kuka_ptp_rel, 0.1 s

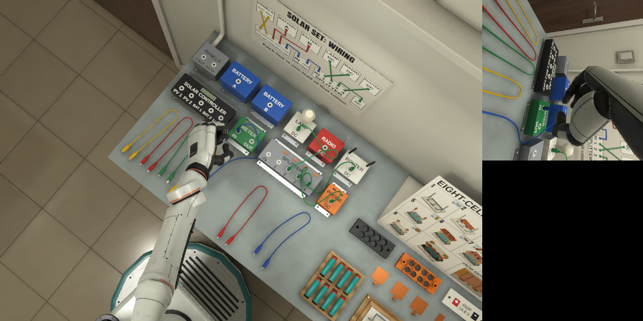R joints -35 7 123 47 -12 -93, 611 315 117, 67 -23 -71, 36 93 4, 10, tips 24 44 154, 25 89 157, 9 62 105, -14 57 94, -31 55 85. Torso joints 431. Base. Camera 441 90 1404, 12 11 -99, 72 -70 1

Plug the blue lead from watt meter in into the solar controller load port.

PTP_REL {A1 1.31, A2 -0.67, A3 -0.38, A4 0.00, A5 5.32, A6 -2.77}
GRIP(10.2)
